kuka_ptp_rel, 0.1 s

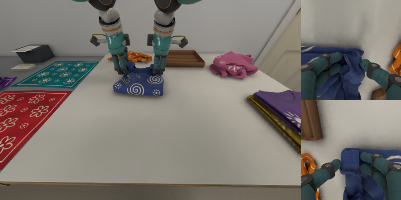R joints 89 26 -89 64 -108 58 64, 623 -31 853, 40 5 -92, -92 0 -40, 33, tips 0 -26 146, 12 24 147, -12 24 147. L joints 86 36 -86 69 -106 59 55, 621 104 852, 35 -4 -94, 94 -4 35, 33, tips 0 26 146, 12 -24 147, -12 -25 147. Torso joints 486. Base. Head 0 42. Camera 192 0 1049, 74 0 -67, 0 -100 0

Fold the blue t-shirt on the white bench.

R: PTP_REL {A1 0.00, A2 -0.35, A3 -0.19, A4 -0.60, A5 -0.81, A6 -0.53, A7 0.51}
R: GRIP(33.8)
L: PTP_REL {A1 -0.01, A2 -0.24, A3 -0.11, A4 -0.47, A5 -0.73, A6 -0.61, A7 0.21}
L: GRIP(33.2)
